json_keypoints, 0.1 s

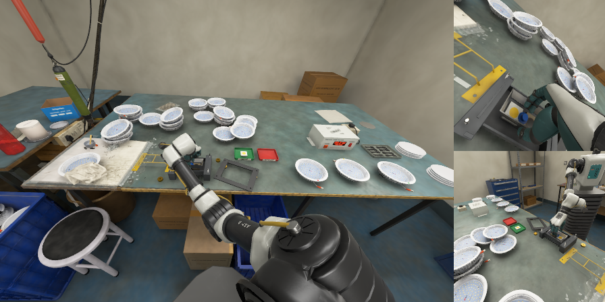R 607 -350 63, -2 2 -100, 71 -70 -3, 38, tips 15 13 125, 24 68 125, 6 64 125, -10 40 66, -21 39 60. Base. Head -45 38. Camera 90 -65 643, 51 -56 -66, -70 -71 5
{"arm": {"points": [609.3, -353.3, 183.2, 586.3, -330.1, 64.2, 627.2, -370.6, 62.3], "thumb": [15.1, 13.3, 124.8], "index": [23.7, 68.2, 125.5], "middle": [5.9, 63.7, 125.4], "ring": [-9.9, 40.2, 66.1], "little": [-21.2, 39.1, 60.0]}, "base": [0.0, 0.0, 0.000], "head": [-0.784, 0.661]}

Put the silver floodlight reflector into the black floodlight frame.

{"arm": {"points": [601.0, -345.1, 185.5, 585.8, -329.5, 64.6, 622.9, -366.1, 66.5], "thumb": [15.2, 16.1, 124.2], "index": [23.7, 62.7, 125.0], "middle": [5.9, 61.4, 125.4], "ring": [-9.9, 40.6, 66.0], "little": [-21.4, 39.1, 59.8]}, "base": [0.0, -0.1, 0.000]}
